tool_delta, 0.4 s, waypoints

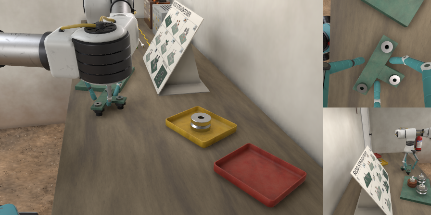R -179 431 900, 0 100 0, 99 0 -16, 64, tips 0 -39 200, 33 19 200, -33 19 199. Base. Camera 465, 0 46 89, 100 0 0

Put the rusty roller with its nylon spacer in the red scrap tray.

R500501477500500499501t500499500i500500500m500500500 B500500500
